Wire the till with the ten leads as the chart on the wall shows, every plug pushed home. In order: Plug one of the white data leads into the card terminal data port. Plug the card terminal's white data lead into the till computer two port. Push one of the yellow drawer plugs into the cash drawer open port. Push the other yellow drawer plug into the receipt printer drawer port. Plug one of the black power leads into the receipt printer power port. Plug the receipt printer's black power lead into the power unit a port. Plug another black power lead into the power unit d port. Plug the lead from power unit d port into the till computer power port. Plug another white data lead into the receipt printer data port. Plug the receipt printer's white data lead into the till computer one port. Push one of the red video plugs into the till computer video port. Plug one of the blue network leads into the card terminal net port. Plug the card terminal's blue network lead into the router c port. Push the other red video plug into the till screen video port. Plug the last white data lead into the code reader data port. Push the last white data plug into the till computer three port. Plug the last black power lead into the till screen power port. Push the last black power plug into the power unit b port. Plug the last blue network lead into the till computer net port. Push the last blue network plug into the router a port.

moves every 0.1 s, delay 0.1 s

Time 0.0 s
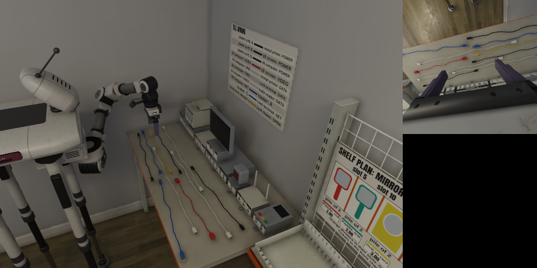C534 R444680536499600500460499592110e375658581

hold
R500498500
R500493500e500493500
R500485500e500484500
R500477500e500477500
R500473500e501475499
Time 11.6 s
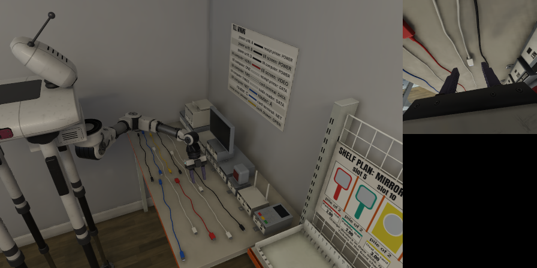C534 R501750517516590461592500539052e408693578

hold
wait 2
R502509496500500500472
R503517492
R504521490e507508496
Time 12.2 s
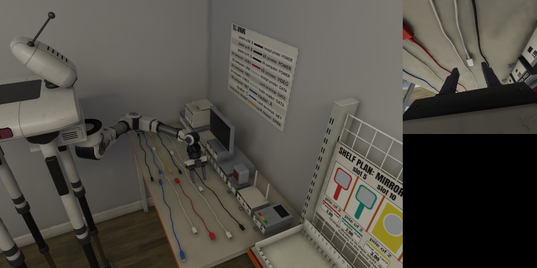C534 R501752516516590460592501539052e409695578

R503517493
R502512495
R501508496
R501505498
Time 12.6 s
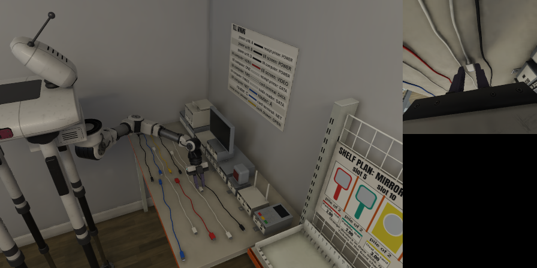C534 R502758513516590460592501539024e411697576

hold
hold
R500500500501500500476
hold
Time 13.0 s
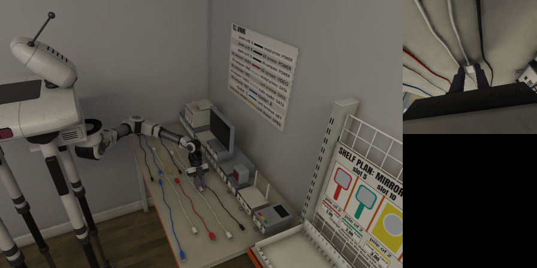C534 R503759513516591461592500539024e411697576

R500500500500500500500
hold
hold
hold
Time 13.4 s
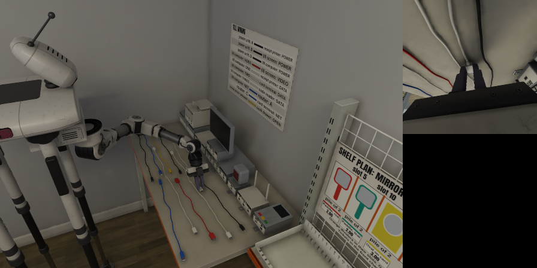C534 R503759513516591461592500539016e411697576

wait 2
R503488496500497500500
R508476491500493500500
R514470484500487500500
R518474477500483500500e519483496
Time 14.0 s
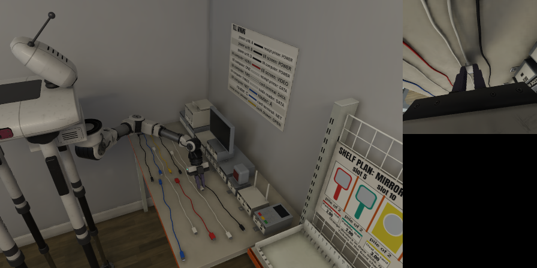C534 R505753511519591462589500545016e414694576

R521483470500480500500e524485493
R521490466500480500500e528490489
R521497464500480500500e531496485
R520499464500480500500e532498482
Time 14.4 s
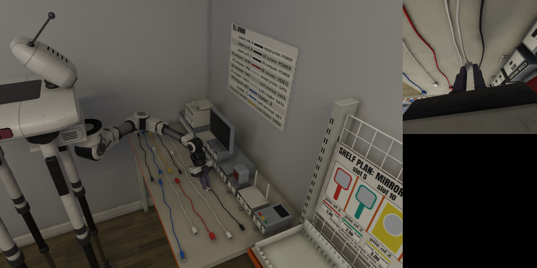C534 R512747499528591469574501567016e425689572

R520501463500479500500e534498479
R520501463500479499500e535498476
R519502463500479499500
R519501464500480500500
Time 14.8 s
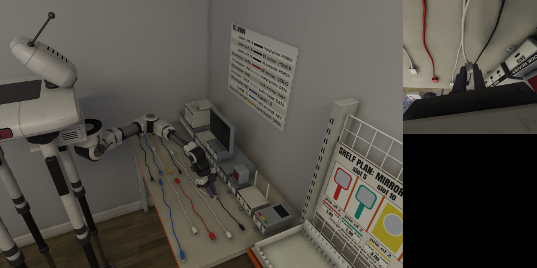C534 R520747484536591478552500585016e439689562

R519501464499480500500
R519501464500479500500
R518501464500479500500e532500462
R518501463500479500500e531498459
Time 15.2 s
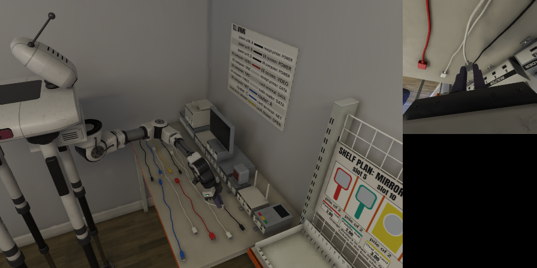C534 R528748469540591489526500597016e453690548

R518501464500480500500e529499456
R519501464500480500500e527500453
R522502467500480500500
R525504471500480500500
